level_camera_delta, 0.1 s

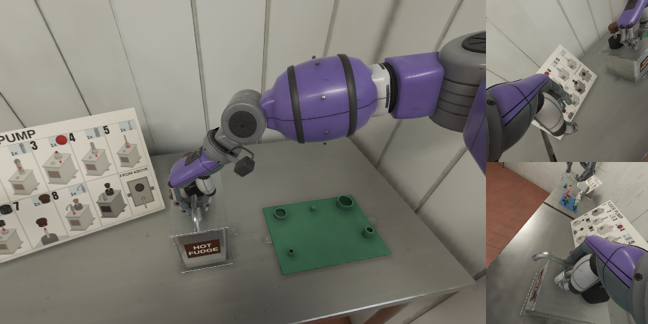R -95 386 300, 2 100 -5, -100 2 1, 13, tips 14 31 125, 23 58 125, 6 60 125, -10 43 55. L -417 282 172, -1 100 0, -12 -1 -99, 37, tips 15 -21 125, 24 -73 125, 6 -73 126, -10 -40 66. Base. Head -17 41. Camera 1416, 0 66 75, 100 0 0

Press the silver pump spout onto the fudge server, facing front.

R500498500500500500487t502517494i498491497m499492497r500500500 L500500500500500500500t500500500r500500500 B500500500
